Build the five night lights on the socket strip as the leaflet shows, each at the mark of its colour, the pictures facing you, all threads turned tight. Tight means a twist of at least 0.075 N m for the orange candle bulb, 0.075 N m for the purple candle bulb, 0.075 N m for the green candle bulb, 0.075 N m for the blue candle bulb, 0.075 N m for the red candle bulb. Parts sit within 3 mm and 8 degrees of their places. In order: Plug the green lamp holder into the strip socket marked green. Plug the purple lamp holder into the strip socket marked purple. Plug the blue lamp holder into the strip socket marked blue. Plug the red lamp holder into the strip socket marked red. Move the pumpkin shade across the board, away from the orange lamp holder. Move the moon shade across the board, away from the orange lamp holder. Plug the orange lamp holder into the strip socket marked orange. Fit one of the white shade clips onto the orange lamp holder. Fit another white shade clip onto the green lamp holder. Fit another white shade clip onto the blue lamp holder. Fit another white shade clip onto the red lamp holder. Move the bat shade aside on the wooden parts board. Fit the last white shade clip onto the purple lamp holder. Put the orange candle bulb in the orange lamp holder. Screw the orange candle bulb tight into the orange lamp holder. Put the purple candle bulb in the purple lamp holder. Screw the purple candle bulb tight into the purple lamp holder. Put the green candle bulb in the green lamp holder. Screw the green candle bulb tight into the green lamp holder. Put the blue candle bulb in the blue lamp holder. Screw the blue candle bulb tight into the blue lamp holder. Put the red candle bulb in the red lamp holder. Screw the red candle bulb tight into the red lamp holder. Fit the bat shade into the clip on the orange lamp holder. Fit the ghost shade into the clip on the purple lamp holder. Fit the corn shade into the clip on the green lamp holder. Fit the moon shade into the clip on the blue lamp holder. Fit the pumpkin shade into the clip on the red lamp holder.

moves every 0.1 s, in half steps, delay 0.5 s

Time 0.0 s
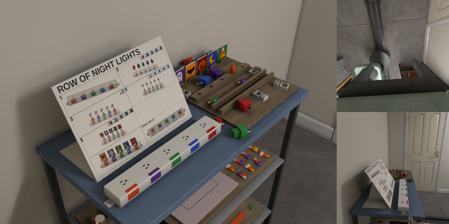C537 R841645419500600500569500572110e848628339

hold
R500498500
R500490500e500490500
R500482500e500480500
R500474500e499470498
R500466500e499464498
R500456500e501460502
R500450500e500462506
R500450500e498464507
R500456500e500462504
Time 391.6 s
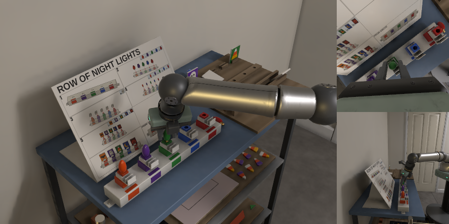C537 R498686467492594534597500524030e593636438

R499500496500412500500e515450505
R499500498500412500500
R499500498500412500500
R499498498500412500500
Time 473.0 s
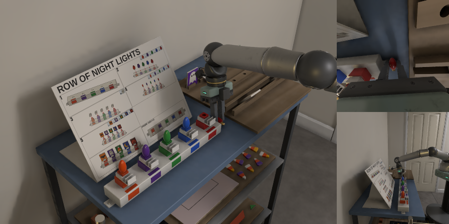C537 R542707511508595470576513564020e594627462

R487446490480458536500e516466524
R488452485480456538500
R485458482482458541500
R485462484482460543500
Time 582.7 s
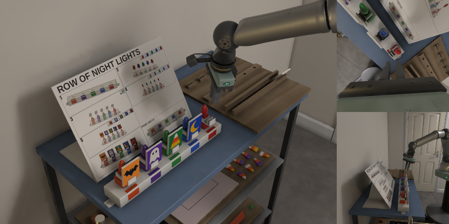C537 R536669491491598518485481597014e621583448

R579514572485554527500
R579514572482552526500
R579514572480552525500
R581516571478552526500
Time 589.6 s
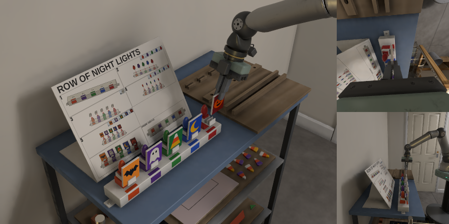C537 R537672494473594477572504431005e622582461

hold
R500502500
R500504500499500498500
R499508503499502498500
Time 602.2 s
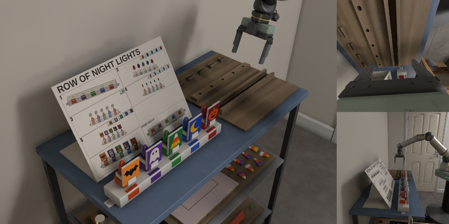C537 R570671556476594476572501430105e626588494

hold
hold
hold
hold
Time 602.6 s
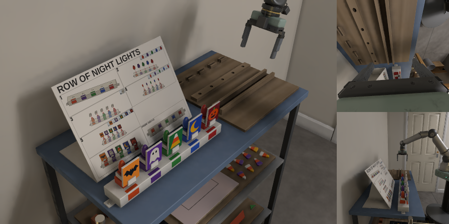C537 R577662550476594476572501431110e632580488

hold
hold
hold
hold
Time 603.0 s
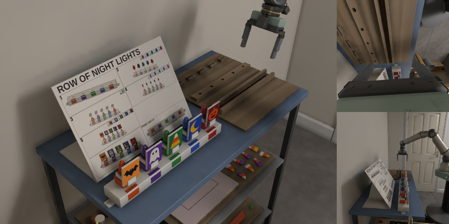C537 R577662550476594476572500431110e632580488

hold
hold
hold
hold
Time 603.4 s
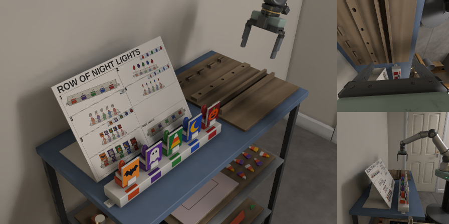C537 R577662550476594476572500431110e632580488

done
